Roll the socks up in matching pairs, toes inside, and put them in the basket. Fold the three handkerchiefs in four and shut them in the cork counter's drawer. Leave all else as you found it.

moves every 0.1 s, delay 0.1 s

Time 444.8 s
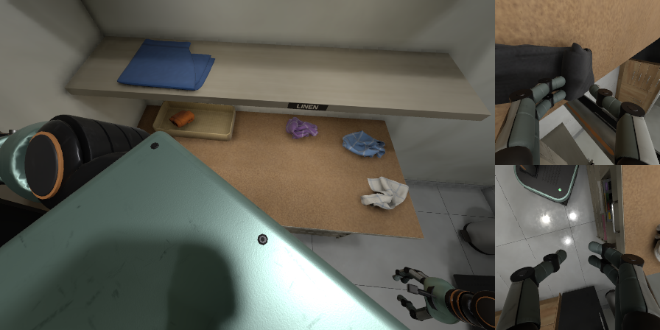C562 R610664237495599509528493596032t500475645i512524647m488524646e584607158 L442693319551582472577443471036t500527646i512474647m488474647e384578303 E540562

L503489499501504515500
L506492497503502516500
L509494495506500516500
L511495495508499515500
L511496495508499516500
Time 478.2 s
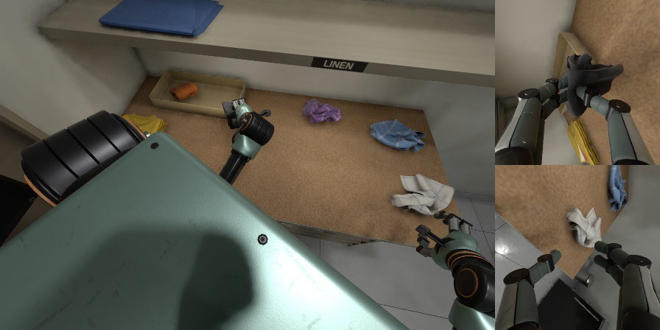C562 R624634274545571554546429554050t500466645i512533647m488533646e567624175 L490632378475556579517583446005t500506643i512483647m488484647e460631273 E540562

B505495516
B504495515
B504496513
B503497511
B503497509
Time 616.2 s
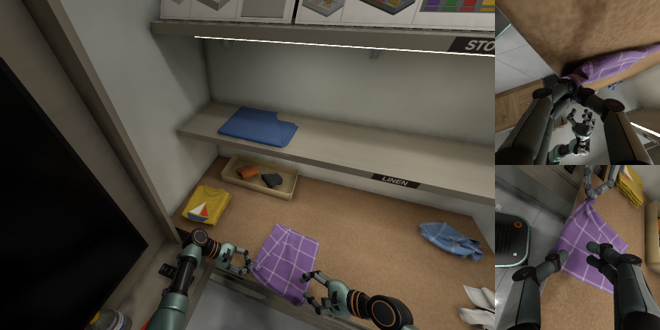C542 R548680300442571541500450587027t500478645i512521646m488521647e596617201 L501693322580559488539463584000t500501644i512497648m488499646e449634253 E500542

R499499515502488492500
R499499519503486490500
R499500518503486490500
R498500518503486490500
R498499518503486490500
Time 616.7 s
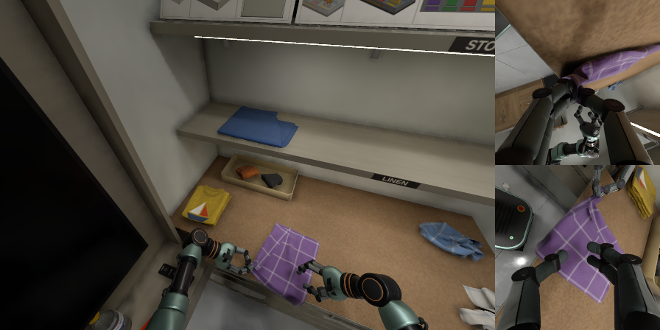C542 R548681308446578531472448581028t500477645i512522647m488522647e590625212 L501694322580559488539463584000t500501644i512497648m488499646e449634253 E500542

R498499517503485489500
R499500517503486490500
R499500518503486490500
R499499518502486490500
R498499518502485489500
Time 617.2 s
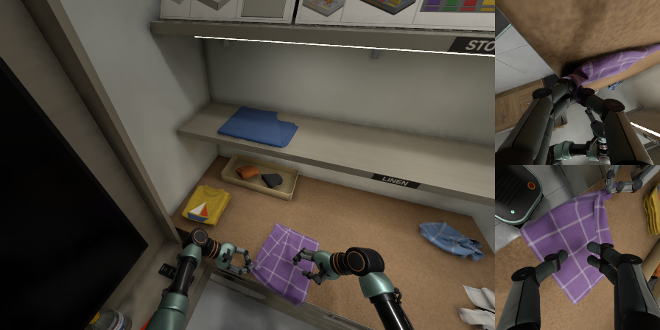C542 R547681317453585523446451569029t500477645i512522647m488522647e582631222 L501693322580559489539463584000t500501644i512497648m488499646e449634253 E500542

R498499518503485489500
R498500518503486490500
R499500517503486490500
R498499518503486490500
R498500518503486490500
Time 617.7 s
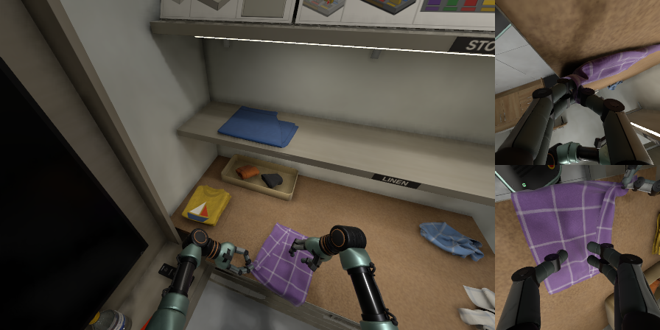C542 R547682326464592516422461549029t500477645i512522647m488522647e571635237 L501693322580559489539463584000t500501644i512497648m488499646e449634253 E500542

R497502520501487491500
R495504522500489492500
R494505525499489492500
R494506524499489493500
R493505524499489493500
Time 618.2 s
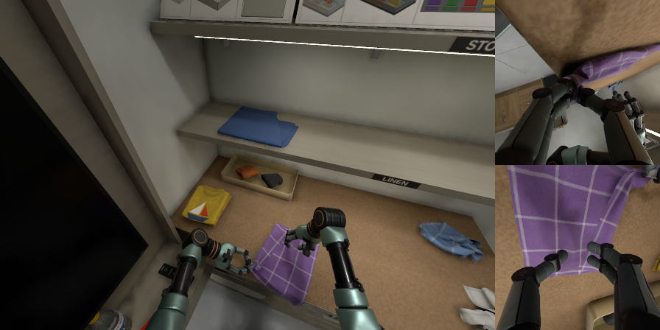C542 R545684338475596509408474530029t500477645i512522647m488522647e560635251 L501693322580559489539463584000t500501644i512497648m488499646e449634253 E500542

R493505523499490493500
R494505523499490493500
R494505524499489492500
R494505524499489492500
R493505524499489493500
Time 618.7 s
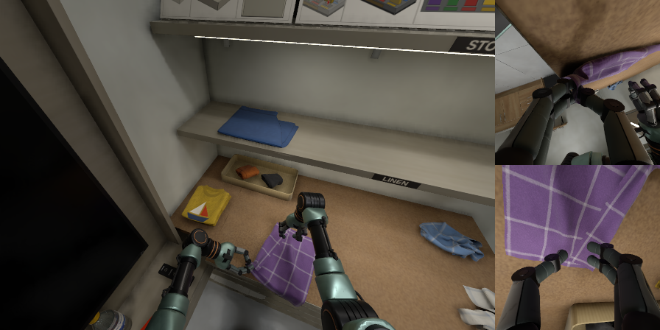C542 R542687351487599503402487511029t500477645i512522647m488522647e552630268 L501693322580559489539463584000t500501644i512497648m488499646e449634253 E500542

R494505523499489493500
R494504521499490493500
R497502513500494496500
hold
R500499499
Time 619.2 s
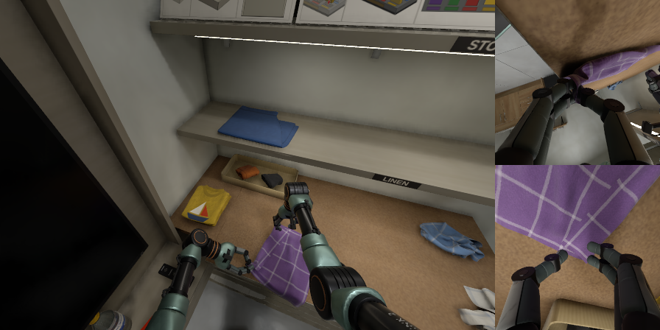C542 R540690361496600500400496496029t500477645i512522647m488522647e548622281 L501693321580559488539463584000t500501644i512497648m488499646e449634252 E500542

R500499498500500500500
hold
R500499499
hold
R500499499
R500503499
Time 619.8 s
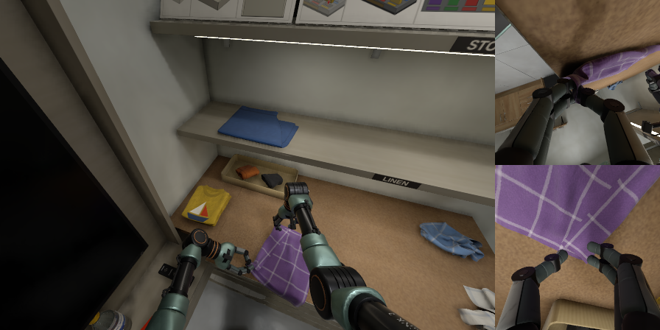C542 R540690361496600500400496496029t500477645i512522647m488522647e548622282 L501693322580559488539463584000t500501644i512497648m488499646e449634252 E500542

R499508499
R499510499
R499511499
R499510499
R499510499
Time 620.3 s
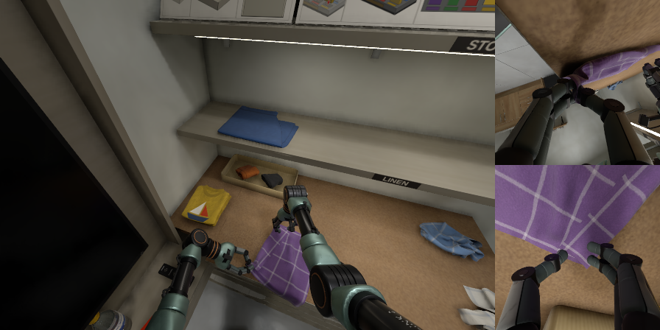C542 R540695361497600499400496496029t500477645i512522647m488522647e548621283 L501693322580559489539463584000t500501644i512497648m488499646e449634252 E500542

R499511499
R500510499
R500506499
hold
hold
